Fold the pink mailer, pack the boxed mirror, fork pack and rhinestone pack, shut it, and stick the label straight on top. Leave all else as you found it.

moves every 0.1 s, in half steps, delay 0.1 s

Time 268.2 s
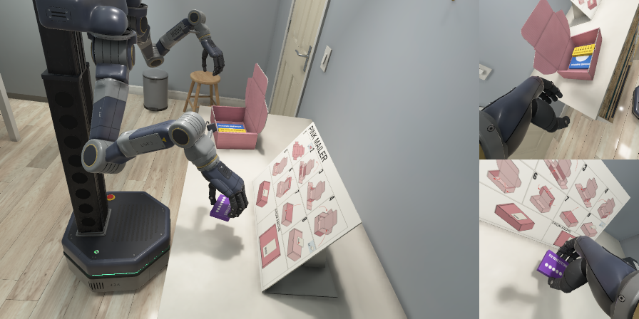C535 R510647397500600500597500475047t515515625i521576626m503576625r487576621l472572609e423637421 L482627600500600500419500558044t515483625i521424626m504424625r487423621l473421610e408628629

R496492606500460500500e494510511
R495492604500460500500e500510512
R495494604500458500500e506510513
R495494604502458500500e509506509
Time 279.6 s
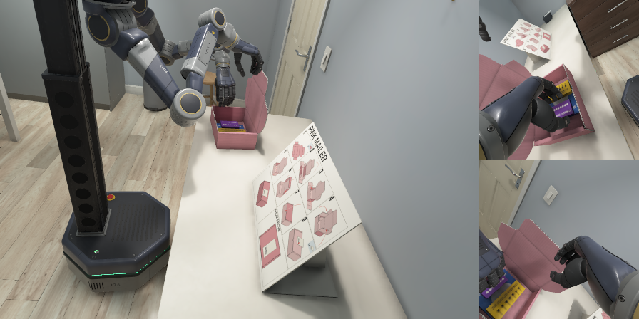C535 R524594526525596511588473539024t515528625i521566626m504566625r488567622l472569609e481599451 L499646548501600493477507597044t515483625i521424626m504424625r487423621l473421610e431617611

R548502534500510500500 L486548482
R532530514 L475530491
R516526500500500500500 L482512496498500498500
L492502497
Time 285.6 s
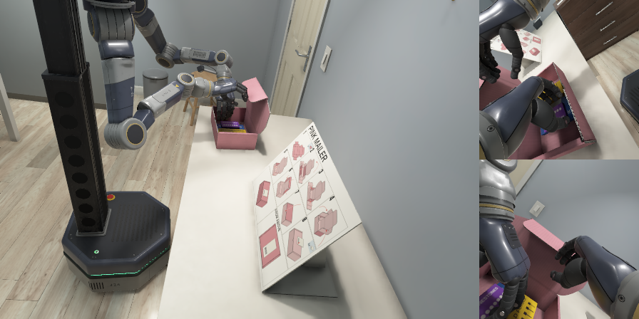C535 R516628527564573524568431526033t515524624i521574625m504569625r488569622l472572610e433627438 L500655545501600493481507598044t515483625i522424625m504424625r487423621l473421610e430619609

R477494475480482542500t500496500i500499501m500505500r500504500e576450455 L517496492506456503500e493506495
R477492473480482542500i500494502m500501500e581436454 L517498492506454501500e493508495
R480494467479478538500 L515500492504454501500
R483498461479472534500 L513502492504456501500
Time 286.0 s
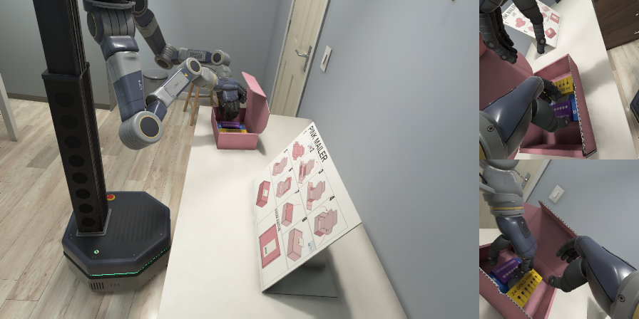C535 R510628519533593517580463547045t515517624i521577625m504577626r488576622l472578609e450612425 L505654543501600497446502584044t515483625i521424626m504424625r487423621l473421610e429621607

R488500454478470531500 L511510493504464501500
R495502449478470531500 L511520493504474501500
R499502449484474528500 L506532497502486500500
R502502450495482524500 L502538500500496500500
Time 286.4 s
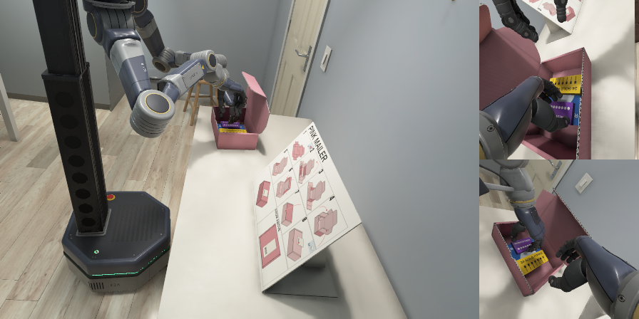C535 R508629508509599507572489568044t515517624i521576625m504577626r488576622l472579609e458592413 L507659542500600500430500572044t515483625i521424626m504424625r487423621l473421610e427624603

R502504450516500516500 L496524501
R502504450533516510500 L496506501
R502506450539524507500 Lm500499500
R506506450542526505500
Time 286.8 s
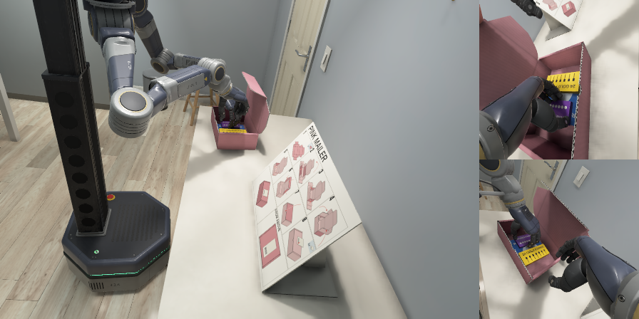C535 R508629499501597522577485563044t515517624i521576625m504577626r488576622l472579609e447593408 L507662542500600500430500572044t515483625i521424626m504424625r487423621l473421610e426624603

R512506453542526505500
R520506456539524507500
R544510457535512513500 Lt501500500
R574514457532500516500
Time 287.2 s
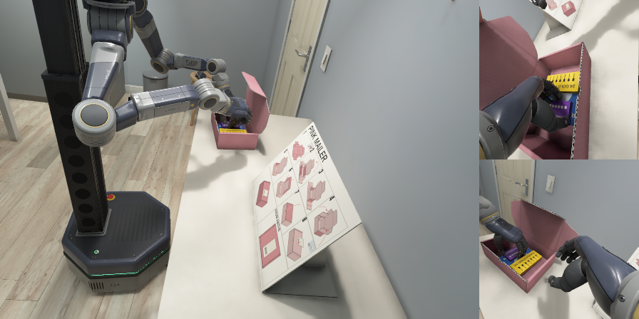C535 R512630489503586551587473541044t515517624i521576625m504577626r488576622l472579609e426603407 L507662542500600500430500572043t514482624i521424626m504424625r487423621l473421610e426624603

R593518466532494518500 Lt501501500
R596522476530492518500 Lm499500501
R586536503519494511500e590508540 Lm499499501
R571548531508498503500e577504540 Lt501500500
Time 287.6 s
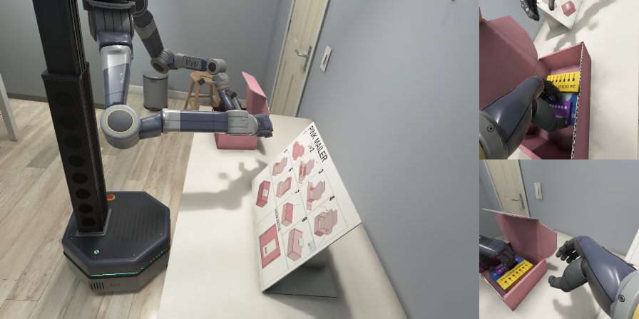C535 R532635483489572569589476539044t515517624i521576625m504577626r488576622l472579609e439607414 L507662542500600500430500572044t515483624i521424626m504425625r487423621l473421610e426624603

R534538563
R497524582
R487510557 Lm500498501
R491502521 Lt502500500m500498501
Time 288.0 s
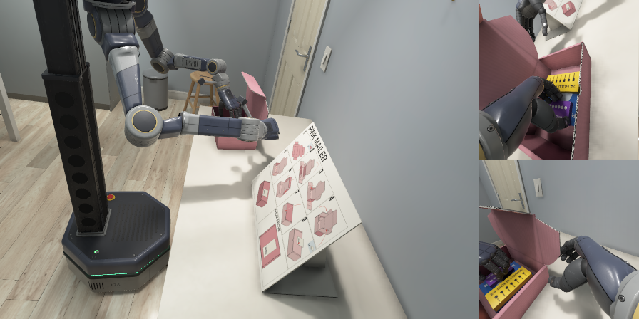C535 R538642497488571570589476540044t515517624i521576625m504577626r488576622l472579609e450609421 L507662542500600500430500572044t515483624i521424626m504424625r487423621l473421610e426624603

hold
hold
L498510502
R496498499 L498514502m500498501
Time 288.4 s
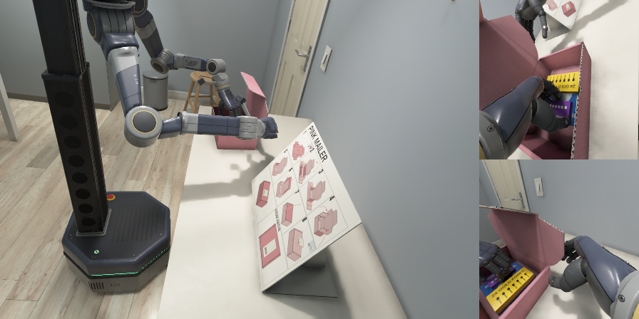C535 R538642498489571570589476539044t515517624i521577626m504577626r488576622l472579609e450610422 L507662542501600500430501572044t516483624i521424626m504424625r487423621l473421610e426624603

R485498494 L496514501
R471500490 Lt500499501
R463500493e468504486 Lm500497501
R458500501e468502486
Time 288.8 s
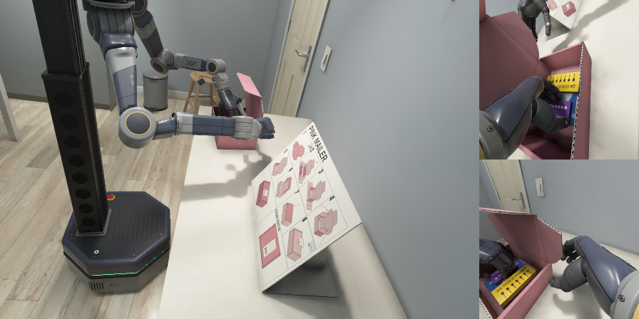C535 R533642496489571570589476539046t515517624i521579626m504577626r488576622l472579609e444611420 L507662542501600500430500572044t515483624i521424626m504424625r487423621l473421610e426624603

R456500510i501496500
R455500520 Lm500497501
R460498531i501494499
R465498540i501494499
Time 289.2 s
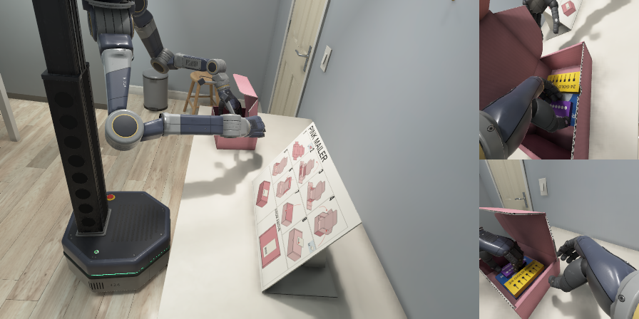C535 R525643498490571570589476538046t515517624i520579626m504577626r488576622l472579609e439612419 L507662541500600500430500571044t515483625i521424626m504424625r487423621l473421610e426624603

R474498547i501494499 Lt500498500m500496501
R483500552i501495500e516498502
R495500552
R506500545i501500500
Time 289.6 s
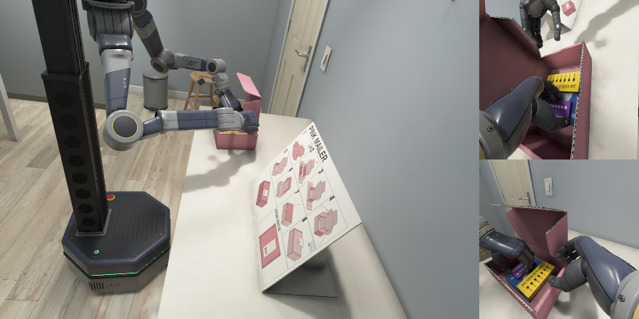C535 R521642507489571570589476539042t515517624i521572625m504577626r488576622l472579609e438613419 L507662542500600500430500571044t515483625i521424626m504423625r487423621l473421610e427624603

R511500536i501502500
R511500528i501503500
R508500517i500503501m500501500
R505500511m500502500 Lt500499500
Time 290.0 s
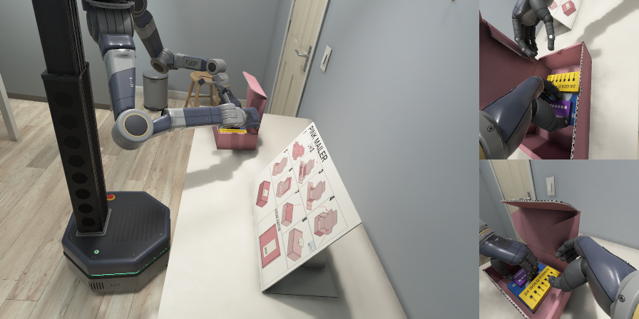C535 R523642514489571570589476539042t515517624i522574625m504575625r488576622l472579609e444613421 L507662542500600500430500571044t515482625i521424626m504423625r487423621l473421610e427624603

Ri499502500 Lt500499499
R500500500m500503500
R492500487
R482498469m500503500 Lt499499500
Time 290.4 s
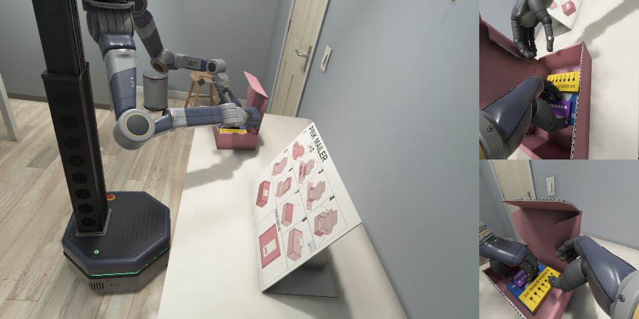C535 R523642514489571570589476539043t515517624i521576625m504575625r488576622l472579609e444613421 L507662542501600500430500571044t515483624i521424626m504423625r487423621l473421610e426624603

R477498459 Lm500498502
R479500457e466498485
R487500474m500499500 Lt499499501
hold
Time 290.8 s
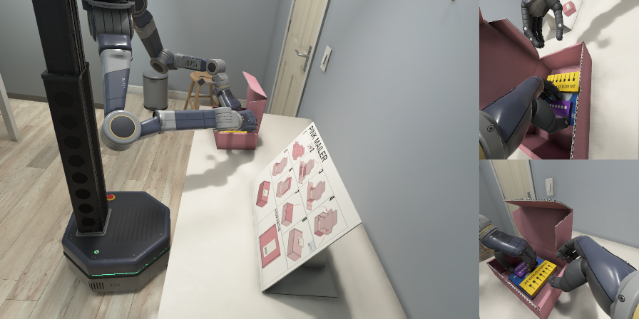C535 R519642505489571570589475539045t515517624i521576625m504578625r488576622l472579609e436613419 L507662542501600500430501571044t515483624i521424626m504424625r487423621l473421610e426624603

hold
Ri500501501
Lm501498501
R500500500
R493496491490496497500 L496492503
R483490474473492490500 L491452505
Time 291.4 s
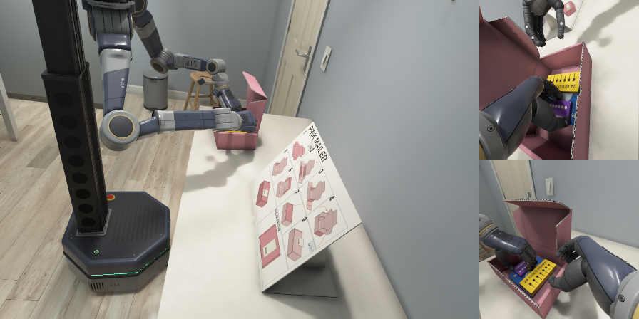C535 R519642505489571570589476539044t515517624i521576626m504577625r488576622l472579609e436613418 L507662542501600500430501571044t515483624i521424626m504423625r487423621l473421610e426624603

R473486472462486485500 L478420515500496500500t500501500e505488523
R469486488462480483500i500500499 L457418533500490500500m499501499
R472490513464474485500 L450432546496484499500m499502499
R475496535466470485500 L457446555488478498500
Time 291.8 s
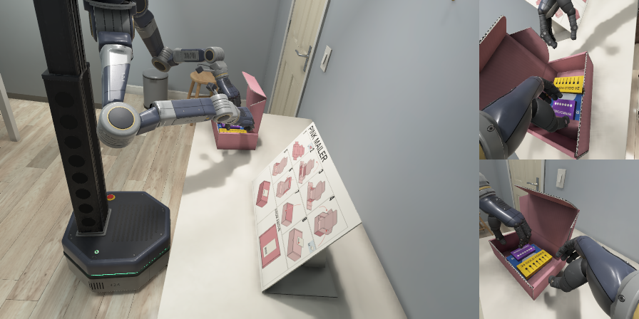C535 R514641500491586549582478553044t515517624i521577626m504577625r488576622l472579609e438603410 L503648545500600500427500569045t515482625i521424626m505422626r487423621l473421610e425623606

R477500550468468486500e572458507 L472460561480474499500
R477502553470466486500e578458518 L486470565474470499500
R477502555470466486500 L493476566470470496500
R475502555470466486500 L496478564468470496500
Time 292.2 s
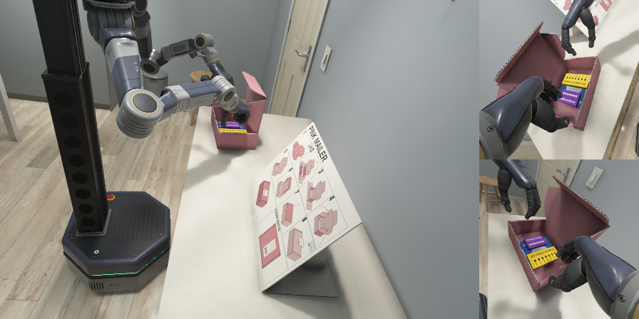C535 R509641508492597524564487576044t515517624i521577625m504576625r488576622l472579609e453594411 L497639558503599486415510552044t515483625i521424626m504423625r487423621l473421610e411628603

R479506554474470486500 L496478564466468496500
R487518555479478489500 L496478564468468496500
R497532554487486492500 L498480562468470496500
R510546550494494497500e537514553 L506484561468472498500
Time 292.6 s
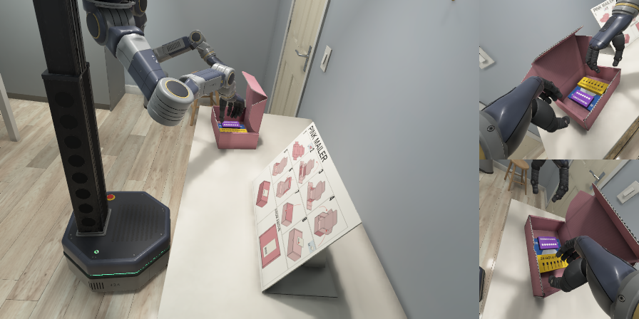C535 R506643519498600502545499589044t515517624i521577625m504576625r488576622l472579609e469589421 L497633571513592464406524526044t515483625i521424626m504423625r487423621l473421610e400633593

R517554537e523520543 L527494560467480502500
R519556523e508524529 L552506563467496506500
R513554510500500498500 L573514562469508506500
R504550502 L581518559469510506500
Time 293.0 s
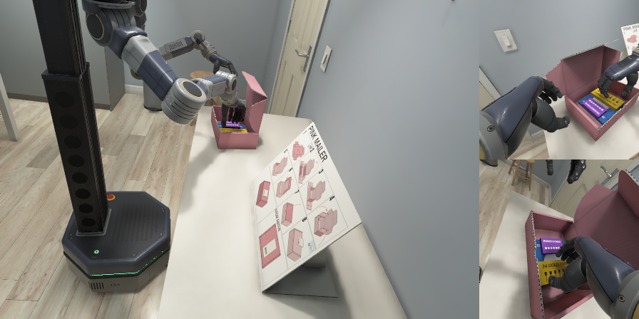C535 R509655527499600500542501591044t515517624i521577625m504576625r488576622l472579609e474593431 L503632584518581444404526507044t515483625i521424626m504423625r487423621l473421610e402631598

R498534498 L582528537475506505500
R496514498 L578542504e563470528
R497514496 L559544465e542488503
L534532428e517508480
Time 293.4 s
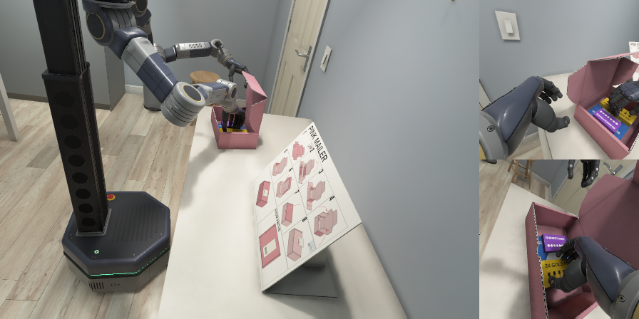C535 R510661528500600499542500591045t515517624i521577625m504576625r488576622l472579609e474595432 L522639591512570430403524508044t515483625i521424626m504423625r487423621l473421610e418622612

L512518427e503514476
Rm501501501 L501506460
Rt500501500
Rt500501500
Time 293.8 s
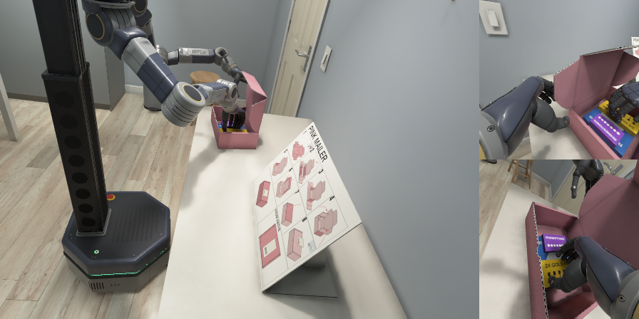C535 R510661528500600499542501591045t515517624i521577625m504576625r488576622l472579609e474595433 L525642580512571430403524508044t515483625i521424626m504423625r487423621l473421610e418624609

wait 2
Rt500502500m500501501
Rt500507500i500497500m500499501 L500500498
Rt500512499i500495500m500498500
Rt501515498i500494499m500497500
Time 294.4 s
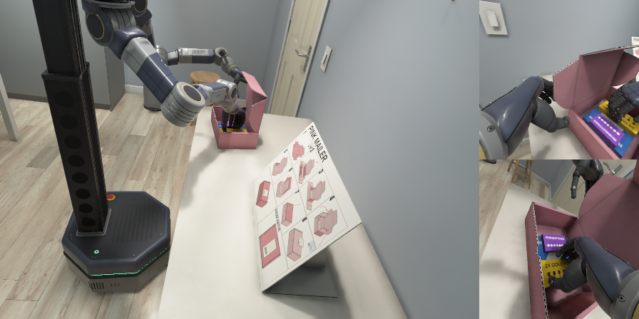C535 R510661528500600500542500591044t515517624i521575625m504576625r488576622l472579609e474596432 L525642580512571431403524508044t515483625i521424626m504423625r487423621l473421610e418624608

Rt500512499
Rt500508499i500499500m500498500
Rt500500501i500503501m500500501 L498500502
Rt500498501 L484498502
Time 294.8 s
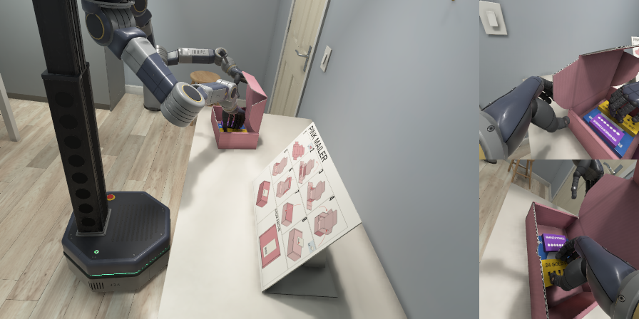C535 R510661528500600499542500591034t515524623i521571625m504574624r488576622l472579609e474595432 L525642580512571431403524508044t515483625i521424626m504423625r487423621l473421610e418624608

R498516498t500497501i500503501 L470498500
R497516496t500497500i500502500 L462500495
Rt500497500 L461498487
R497516496m500503501 L463498477i501502499
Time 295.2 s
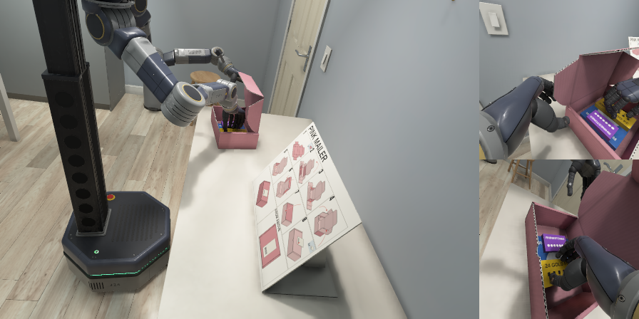C535 R510661528500600499542501591036t515523624i521574626m504573625r488576622l472579609e474595433 L520642580513571431403524507045t515483625i521422626m504423625r487423621l473421610e414626606

Rt500497501i500501500 L464500467
Rt500497501 L471498458
L480498451i501505500
L491500444i502505500
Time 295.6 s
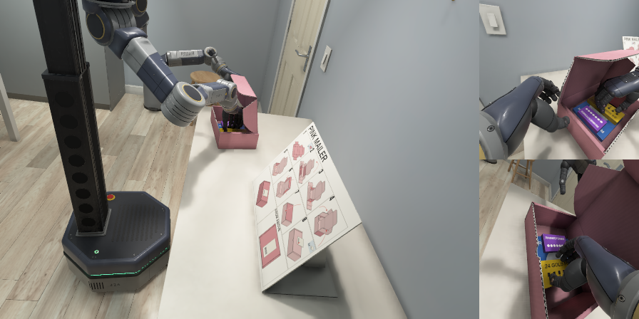C535 R510661529500600499542500591037t515522623i521575625m505573624r488576622l472579609e474596433 L513642575513571431403524506046t515483625i520421625m504423625r487423621l473421610e407630599

Rt500497501 L500500441i502505500
L509500447i502504500e508500503
L520500458
L522500471i501498500
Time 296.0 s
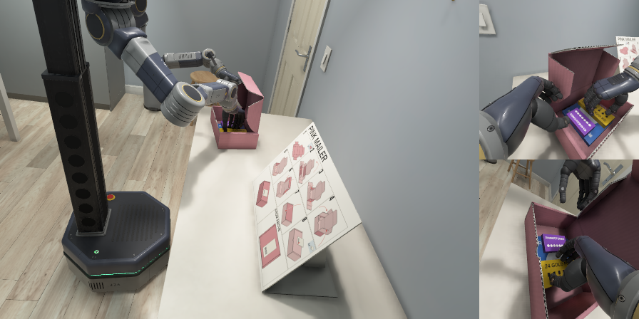C535 R510661528500600499542500591037t515522624i521575625m505573624r488576622l472579609e474596433 L513642564513571431403524507042t515483625i521428625m504424625r487423621l473421610e407631596

L521502477i500497500
L514502484i499497500
L507500491m501497501
hold
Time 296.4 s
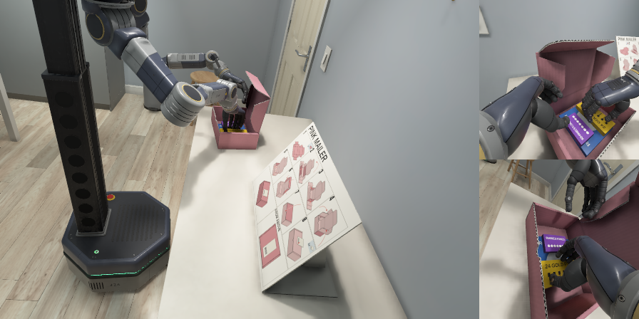C535 R510661528500600499542500591038t515522624i521575625m504573625r488576622l472579609e474596433 L517642559512571431403524507043t515483625i522425625m503426625r487423621l473421610e410630598

L500500500m501496501
L489500511m501496500
L473498523
L465498534m500496500
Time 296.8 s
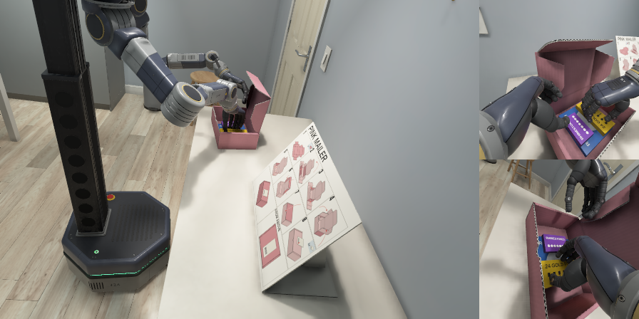C535 R510661528500600499542500591038t515522624i521575625m504573625r488576622l472579609e474596433 L516642560512571431403524508043t515483625i521424625m505425626r487423621l473421610e410631598

L467498534m500498500
L479498523m499501500
Li500499501m499502500
hold
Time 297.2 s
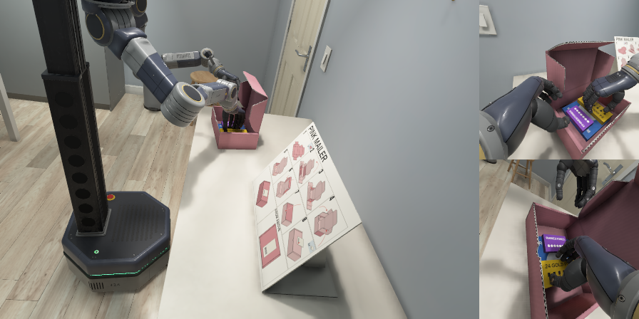C535 R510661528500600499542500591038t515522624i521575625m504574625r488576622l472579609e474596433 L510642566513571431403524507045t515483625i521424625m504422625r487423621l473421610e405632594

hold
Li500498500
hold
R495492493 L491496507510502499500
R491450489 L473490521526506499500
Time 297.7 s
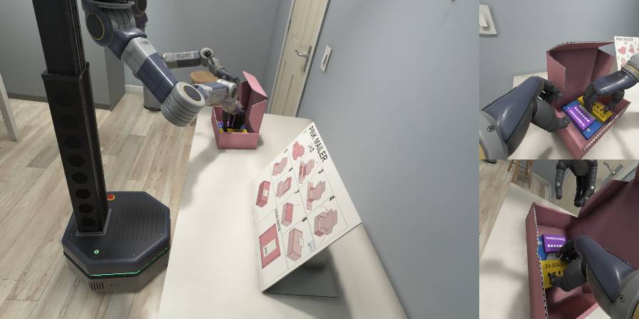C535 R510661528500600499542501591038t515522624i521575625m504574625r488576622l472579609e474595432 L509642567512572431403524508044t515483625i521424626m504423625r487423621l473421610e404632595

R485418476502504500500t500497500i500501500e495462463 L464480528537508497500
R470416452502510500500e479460445 L468470526536510489500i500501500
R467440447500510500500 L480472518524512487500
R482474471500506500500 L493486507511506493500
